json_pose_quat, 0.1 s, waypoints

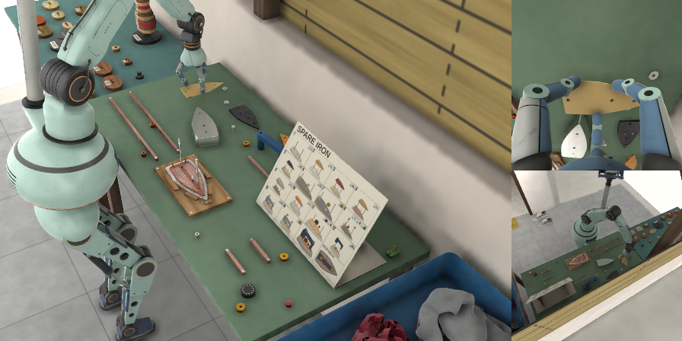R 473 196 63, 1 1 -100, 84 -54 0, 68, tips 0 -36 146, 25 20 147, -50 30 148. Base. Camera -342 -1620 1246, 40 67 -63, 86 -51 0
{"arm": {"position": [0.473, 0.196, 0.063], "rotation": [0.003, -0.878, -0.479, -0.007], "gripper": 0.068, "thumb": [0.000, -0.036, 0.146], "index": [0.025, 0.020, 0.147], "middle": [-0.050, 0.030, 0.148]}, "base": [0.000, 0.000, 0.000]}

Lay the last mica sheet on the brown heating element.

{"arm": {"position": [0.437, 0.124, 0.102], "rotation": [0.002, -0.930, -0.368, 0.000], "gripper": 0.053, "thumb": [0.000, -0.029, 0.144], "index": [0.014, 0.026, 0.144], "middle": [-0.023, 0.013, 0.145]}}
